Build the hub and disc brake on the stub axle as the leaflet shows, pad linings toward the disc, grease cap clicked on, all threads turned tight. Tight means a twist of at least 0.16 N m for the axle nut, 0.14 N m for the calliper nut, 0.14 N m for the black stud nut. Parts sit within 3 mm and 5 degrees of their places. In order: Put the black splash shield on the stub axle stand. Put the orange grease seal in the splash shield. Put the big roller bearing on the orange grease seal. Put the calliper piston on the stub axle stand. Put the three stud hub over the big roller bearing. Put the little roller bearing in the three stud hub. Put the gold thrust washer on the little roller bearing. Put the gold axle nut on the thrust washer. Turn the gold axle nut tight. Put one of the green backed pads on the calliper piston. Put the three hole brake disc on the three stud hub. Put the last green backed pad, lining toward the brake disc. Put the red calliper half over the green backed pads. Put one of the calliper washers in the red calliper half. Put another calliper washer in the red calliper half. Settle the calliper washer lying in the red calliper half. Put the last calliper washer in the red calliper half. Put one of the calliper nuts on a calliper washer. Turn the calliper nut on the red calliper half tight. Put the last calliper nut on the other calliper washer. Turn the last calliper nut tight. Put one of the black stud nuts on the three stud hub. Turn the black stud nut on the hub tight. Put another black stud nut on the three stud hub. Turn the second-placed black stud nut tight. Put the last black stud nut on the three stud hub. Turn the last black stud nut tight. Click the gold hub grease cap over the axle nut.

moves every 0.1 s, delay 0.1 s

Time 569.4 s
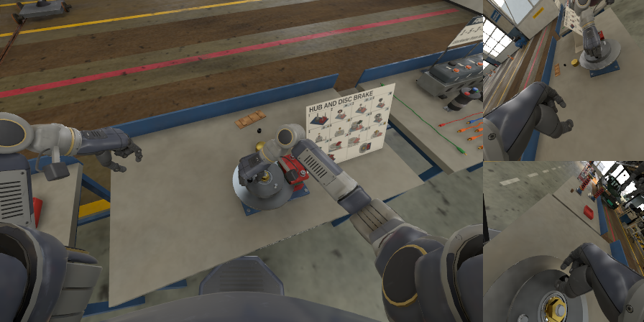C557 R507655326500600501404501474012t515527625i515566625m506543574r490540566l479539559e580616280 L422611319500600500429500429016t515475624i515431625m506457574r490460566l478461559e392609245 E500557

R496501529
R486500520
R485499503
R494499480
R506499468
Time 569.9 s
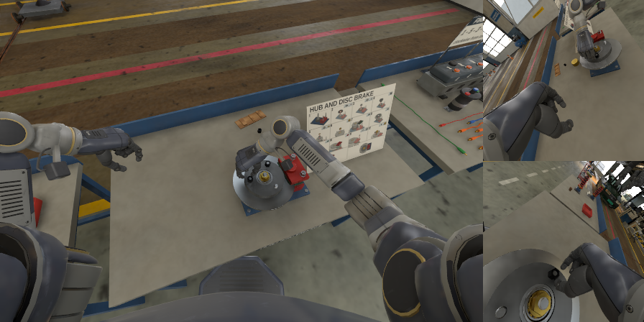C557 R504655332501600500404501474012t515528624i515566625m506543574r490540566l479539559e578613286 L422611319500600500429500429016t515475624i515431625m506457574r490460566l478461559e393609244 E500557

R514499476e510508480
R515499493t506505499e508500493
R504500516t501502500e500492513
R490501528e491487527
R489500521t499500500
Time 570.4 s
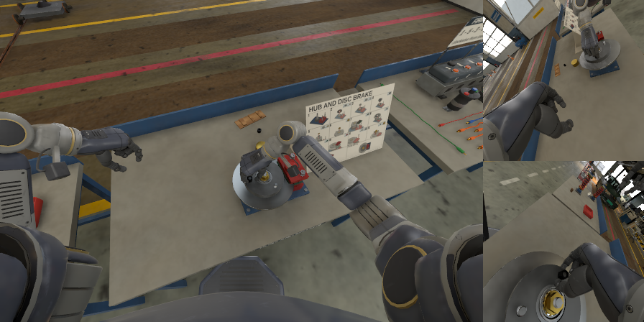C557 R507655331500600500404500474011t516528624i515566625m506543574r490540566l479539559e580615283 L422611319500600501429500429016t515475624i515431625m506457574r490460566l478461559e392609245 E500557

hold
hold
hold
hold
hold
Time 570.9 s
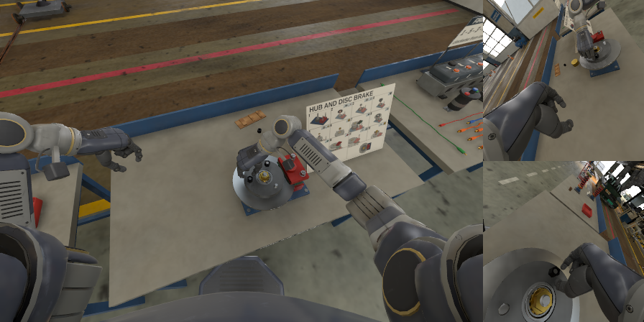C557 R505655334501600500404501474011t515528624i515566625m506543574r490540566l479539559e579612287 L422611319500600500429500429016t515475624i515431625m506457574r490460566l478461559e393609245 E500557

Rt500497500i500502500
hold
hold
hold
hold
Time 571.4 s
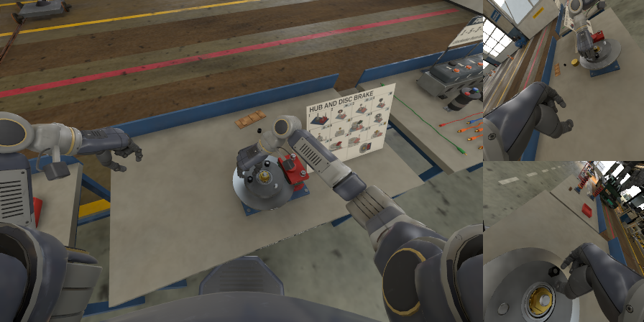C557 R505655334501600500404501474015t515526624i515568625m506543574r490540566l479539559e579612287 L422611319500600500429500429016t515475624i515431625m506457574r490460566l478461559e393609245 E500557

R501499499
R501499497500504500500
R503500493500511500500
R505501490500516500500
R505501489500517500500
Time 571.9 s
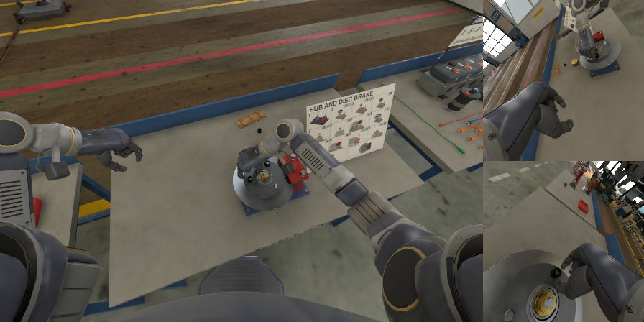C557 R506655332501600500401501484015t515526624i515568625m506543574r490540566l479539559e580614284 L422611319500600500429500429016t515475624i515431625m506457574r490460566l478461559e393609244 E500557

R503500491500513500500
R502501496500506500500
hold
hold
R500499499501500500500
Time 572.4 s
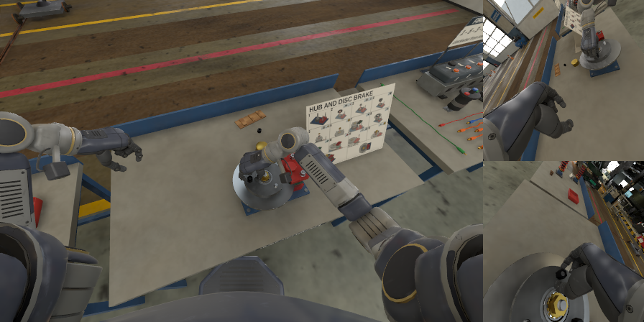C557 R507655330501600500400501499015t515526624i515568625m506543574r490540566l479539559e580619276 L422611319500600500429500429016t515475624i515431625m506457574r490460566l478461559e393609245 E500557

hold
hold
Rt500505500i500496500
hold
Rt500505500i500496500
